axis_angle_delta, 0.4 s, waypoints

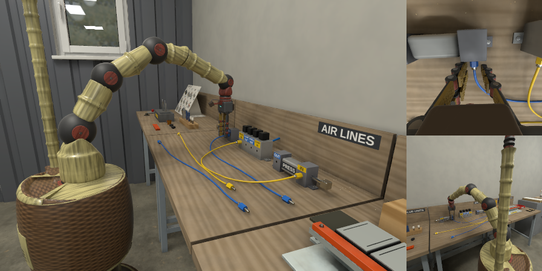R 746 -82 50, 0 0 -100, -39 -92 0, 30. Base. Camera -179 -942 365, 64 72 -25, 75 -67 0

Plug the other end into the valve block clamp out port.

position: -7.5 -6.9 5.8; rotation: -0.03 -0.87 -0.48 11.7; gripper: 3.4
base: 0.0 0.0 0.0
